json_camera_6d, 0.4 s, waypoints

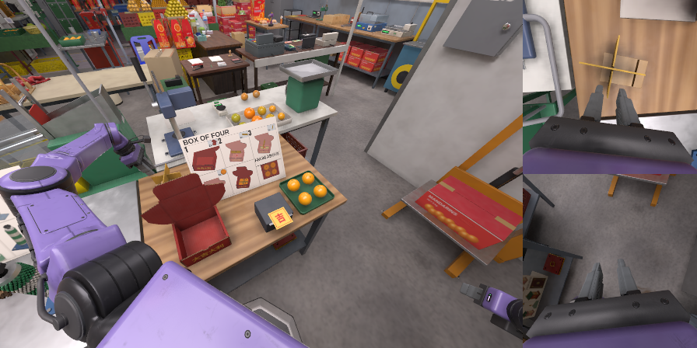R 572 322 464, 28 27 92, 83 42 -37, 28. L -499 -18 785, 24 60 76, 27 71 -65, 26. Base. Head 26 48. Camera 1476, 0 -67 -75
{"right": {"position": [0.572, 0.322, 0.464], "rotation": [0.488, -0.867, 0.102, 0.826, 0.421, -0.375], "gripper": 0.028}, "left": {"position": [-0.499, -0.018, 0.785], "rotation": [0.933, -0.361, -0.014, 0.266, 0.714, -0.648], "gripper": 0.026}, "base": [0.000, 0.000, 0.000], "head": [0.461, 0.841]}

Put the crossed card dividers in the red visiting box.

{"right": {"position": [0.572, 0.321, 0.464], "rotation": [0.488, -0.867, 0.102, 0.826, 0.421, -0.375], "gripper": 0.028}, "left": {"position": [-0.485, 0.020, 0.833], "rotation": [0.933, -0.358, -0.020, 0.261, 0.715, -0.649], "gripper": 0.026}, "base": [0.000, 0.000, 0.000], "head": [0.461, 0.841]}
